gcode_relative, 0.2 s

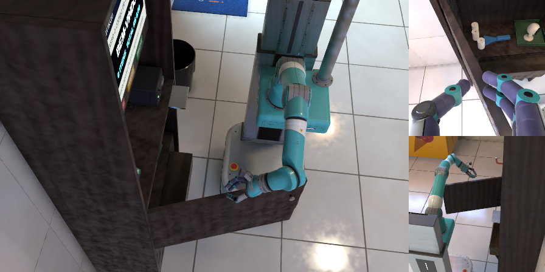R 572 -185 944, 0 -77 -63, -100 3 -4, 13, tips 0 -15 122, 10 13 123, -10 13 123. Camera 1223 -217 2234, -55 -5 -83, -12 99 2

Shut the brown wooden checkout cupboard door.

G91 G1 X24.7 Y33.5 Z-13.0 A-0.4 B-0.6 C2.0 S13.9
